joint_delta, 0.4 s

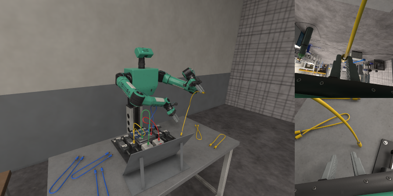R joints 78 8 -109 108 -149 68 -92, 507 126 127, 54 31 -78, 50 -87 0, 32. L joints 70 33 -49 110 35 -95 -129, 700 171 448, 78 -1 -63, 0 100 -1, 13. Torso joints 788. Base. Camera 1347 -788 706, -79 53 -29, 56 83 1

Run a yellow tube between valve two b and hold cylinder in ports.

R511473469434549505437500 L500500500500500500500487 B500500500
